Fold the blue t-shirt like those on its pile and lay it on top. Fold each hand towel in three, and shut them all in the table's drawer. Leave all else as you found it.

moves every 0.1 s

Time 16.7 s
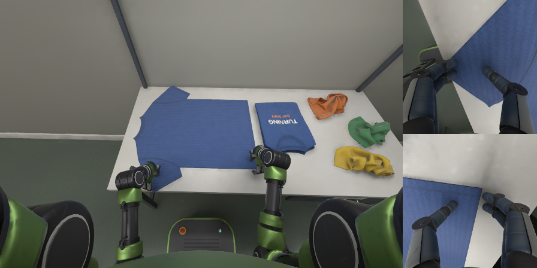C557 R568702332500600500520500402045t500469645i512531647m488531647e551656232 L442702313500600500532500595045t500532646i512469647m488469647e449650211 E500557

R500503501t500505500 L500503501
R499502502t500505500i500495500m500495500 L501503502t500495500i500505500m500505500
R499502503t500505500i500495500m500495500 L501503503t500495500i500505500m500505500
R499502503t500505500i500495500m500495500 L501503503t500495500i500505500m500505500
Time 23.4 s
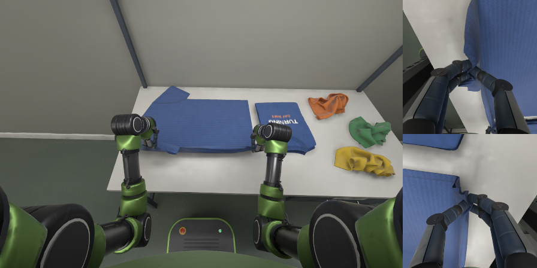C558 R567687348500600495520495402000t500491645i512504647m488505647e556657253 L445667345500600497532503595000t500508645i512496646m488496646e443656257 E500557

hold
hold
hold
hold
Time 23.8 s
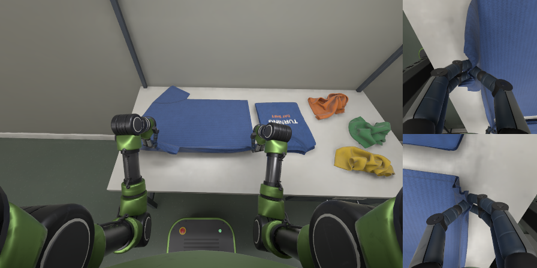C558 R567686349500600495520495402000t500491645i512504647m488505647e556657253 L445667346500600497532503595000t500508645i512496646m488496646e443656257 E500557

R500499500 L500500500
hold
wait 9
R500498504498500500500 L500496510499500500500
R500497509496500500500 L501493521497500500500
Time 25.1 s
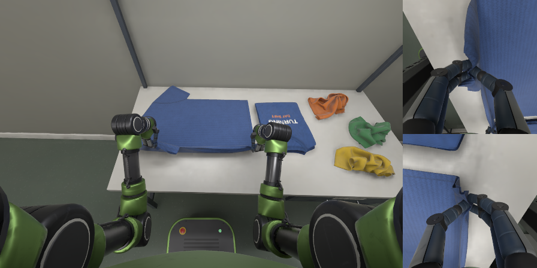C558 R567686349500600495520495402000t500491645i512504647m488505647e556657254 L445667347500600497532503595000t500508645i512496646m488496646e443656258 E500557

R500496514494500500500 L501492531496500500500
R500497516493500500500 L501494534496500500500
R500498516492500501500 L501496534496500501500
R500498515492500501500 L501498533496500501500
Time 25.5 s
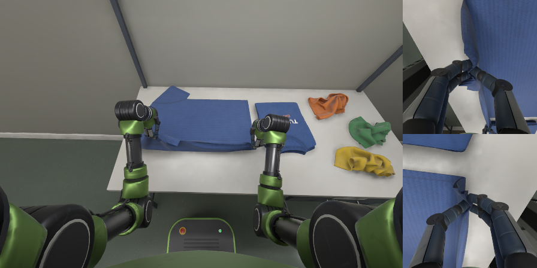C558 R567686354500599487520487403000t500491645i512504647m488505647e557655263 L445665357500600492532508594000t500508645i512496646m488496646e443653271 E500557

R500499514492500500500 L501501533495500500500
R500500514492500500500 L501503534495500500500
R500501515492500500500 L501506534495500500500
R501502515492500500500 L501509533496500500500
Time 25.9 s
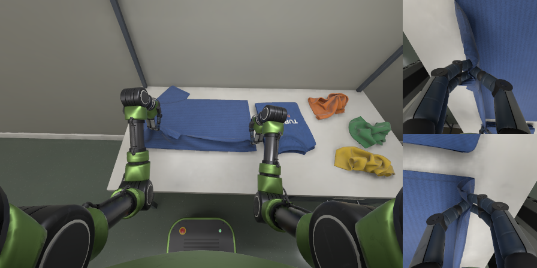C558 R567686359499597477520478405000t500491645i512504647m488505647e559653273 L445666369499599485532514594000t500508645i512496646m488496646e443649284 E500557

R501504514492500500500 L501512531496500500500
R501505513491500500500 L501514530496500500500
R500506512491500500500 L500516529496500500500
R500506512492500500500 L500518528496500500500
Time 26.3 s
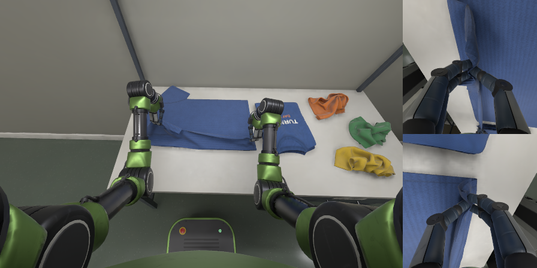C558 R567688364499594467520468407000t500491645i512504647m488505647e560649282 L446671379499598480532519593000t500508645i512496646m488496646e443644293 E500557

R500508512492500500500 L500520527496500500500
R500508511493500500500 L501522525496500500500
R500510510493500500500 L501524523496500500500
R500510509494500501500 L500526521497500500500
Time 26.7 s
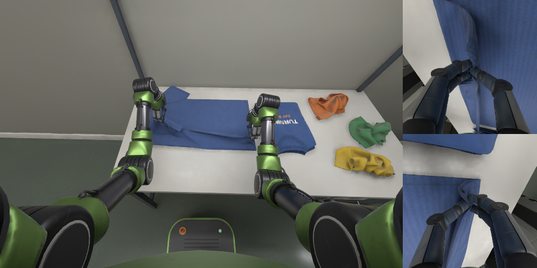C558 R567691367499591458520459411000t500491645i512504647m488505647e560645290 L446679388499597474532525591000t500508645i512496646m488496646e443638302 E500557

R500511508495500501500 L500527519497500500500
R500511507495500500500 L500528517498500500500
R500512506496500500500 L500529514498500501500
R500512505497500500500 L500530512
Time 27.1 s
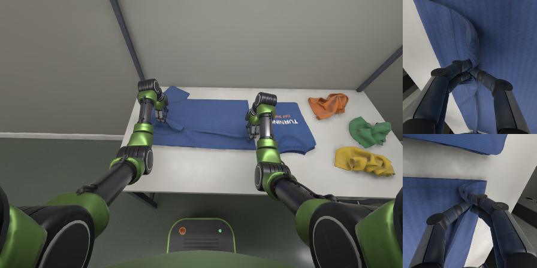C558 R568695370499588452520454414000t500491645i512504647m488505647e561642295 L446688395499595470532529590000t500508645i512496647m488496646e443633308 E500557

R500511503498500500500 L500528509499500500500
R500510502 L500524507
R500508502 L500519504
R500506500500500500500 L500514501
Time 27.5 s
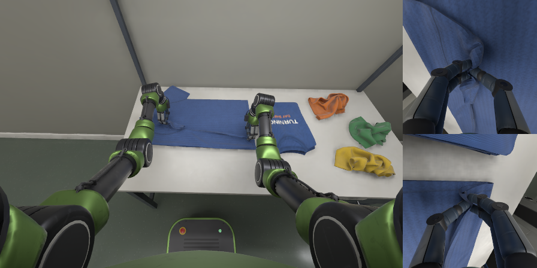C558 R568699371499587451520452415000t500492645i512504647m488505647e561640298 L446697398499595469532530590000t500508645i512496647m488496646e443628313 E500557

L500508500
hold
hold
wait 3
L500499498
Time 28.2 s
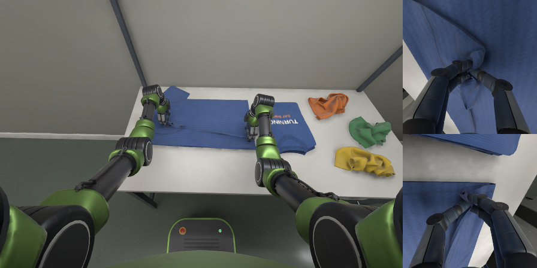C558 R568699372499587451520452415000t500492645i512504647m488505647e561640298 L446700398499595469532529590000t500508645i512496647m488496646e443628313 E500557

L500498498
hold
hold
hold
L500495496501500500500
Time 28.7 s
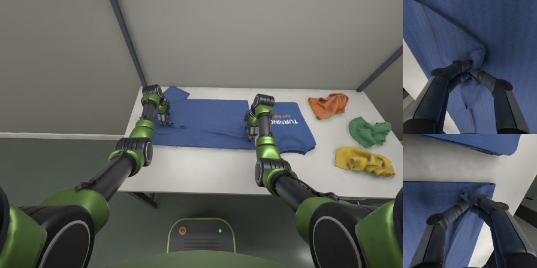C558 R568699372499587451520452415000t500492645i512504647m488505647e561640298 L446699398499595469532529590000t500508645i512496647m488496646e443628313 E500557

L500491494
L499485490503500500500
L499480487503500500500
L499473483505500500500
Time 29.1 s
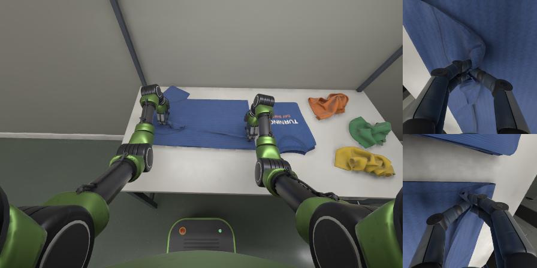C558 R568699371499587451520452415000t500492645i512504647m488505647e561640298 L446695396499596472532527591000t500508645i512496647m488496646e443633308 E500557

L499468480505500500500
L499467477506500500500
L499467475505500500500
L500469472505500500500
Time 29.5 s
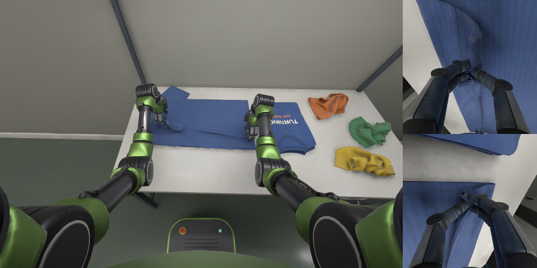C558 R568699372498587451520452415000t500492645i512504647m488505647e561640298 L446685389499598479532520593000t500508645i512496647m488496646e443640299 E500557

L499471469506500500500
L499474467506500500500
L499477465506500500500
L499479464506500500500
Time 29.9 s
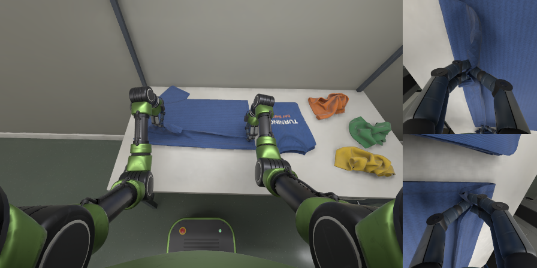C558 R568699372498587451520452415000t500492645i512504647m488505647e561640298 L446676379499599486532513594000t500508645i512496646m488496646e443647288 E500557

L499482462506500500500
L499487461505500499500
L499493460505500499500
L499500459505500500500
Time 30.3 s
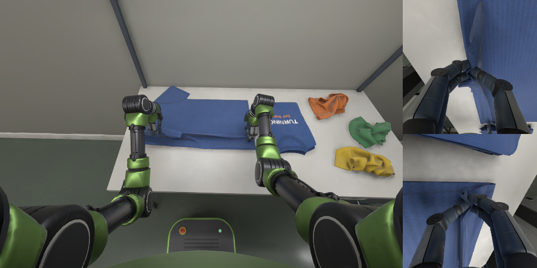C558 R568699372498587451520452415000t500492645i512504647m488505647e561640298 L445671366500600493532506595000t500508645i512496646m488496646e443652275 E500557

L499504462505500500500
L499508479501500500500
L500509500496500500500
L500510521492500500500
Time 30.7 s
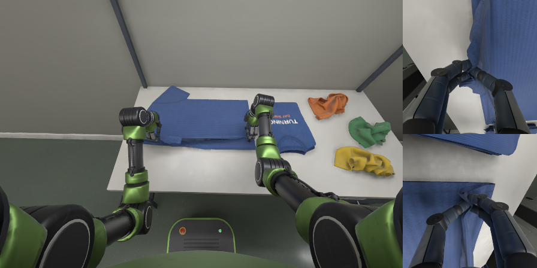C558 R568699372498587451520452415000t500492645i512504647m488505647e561640299 L445673359500600496532504595000t500508645i512496646m488496646e443655267 E500557

L501511533489500500500
L501513537489500500500
L501515537489500500500
L501518534489501501500
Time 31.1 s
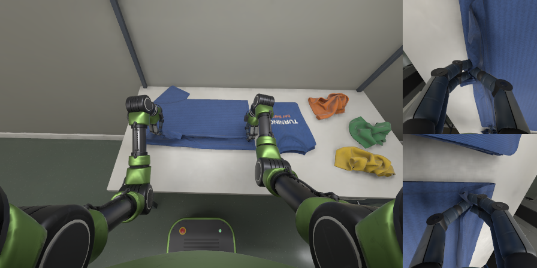C558 R568699372499587451520452415000t500492645i512504647m488505647e561640298 L445678369500599483532516593000t500508645i512496647m488496646e443650281 E500557

L501520533490501501500
L501523532490500501500
L501525530490500500500
L500529526491500500500
